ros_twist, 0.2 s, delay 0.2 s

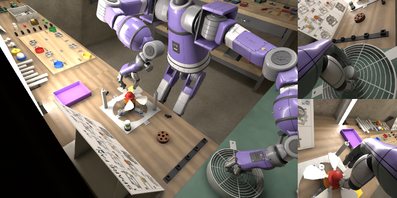R 423 42 158, 0 1 -100, 57 -82 -1, 33, tips 14 23 124, 24 71 125, 8 71 125, -10 40 65. L 362 592 70, 0 0 -100, -62 78 0, 39, tips 15 -20 125, 23 -74 125, 6 -74 125, -10 -40 66. Base. Camera 841 566 727, -52 -49 -70, -72 70 4

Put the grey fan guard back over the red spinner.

right_twist: {linear: {x: 0.000, y: 0.000, z: 0.000}, angular: {x: 0.00, y: 0.00, z: 0.00}}
right_gripper: {position: 0.033}
right_thumb: {thumb_x: 0.000, thumb_y: 0.000, thumb_z: 0.000}
right_index: {index_x: 0.000, index_y: 0.000, index_z: 0.000}
right_middle: {middle_x: 0.000, middle_y: 0.000, middle_z: 0.000}
right_ring: {ring_x: 0.000, ring_y: 0.000, ring_z: 0.000}
left_twist: {linear: {x: 0.000, y: 0.000, z: 0.000}, angular: {x: 0.00, y: 0.00, z: 0.00}}
left_gripper: {position: 0.031}
left_thumb: {thumb_x: 0.000, thumb_y: -0.025, thumb_z: 0.000}
left_index: {index_x: 0.000, index_y: 0.025, index_z: 0.000}
left_middle: {middle_x: 0.000, middle_y: 0.025, middle_z: 0.000}
left_ring: {ring_x: 0.000, ring_y: 0.000, ring_z: 0.000}
cmd_vel: {linear: {x: 0.000, y: 0.000}, angular: {z: 0.00}}
